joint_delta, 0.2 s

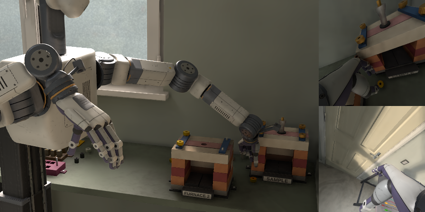R joints 108 89 -74 125 -92 88 -145, 420 -381 491, 0 0 -100, 100 0 0, 96, tips 15 -12 123, 21 106 124, 4 106 125, -13 107 122, -28 104 102. L joints 75 52 -113 54 65 -70 134, 552 624 96, 15 6 -99, 41 -91 0, 35, tips 15 -22 125, 24 -71 126, 6 -72 125, -10 -40 66, -22 -40 59. Torso joints 820. Base. Camera 929 -1181 896, -39 87 -30, 91 41 0

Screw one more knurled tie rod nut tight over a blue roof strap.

R501500501500501501499500t500500500 L466461473440530546504499t500500500i500499500m500500501r500500500l500500500 B500500500
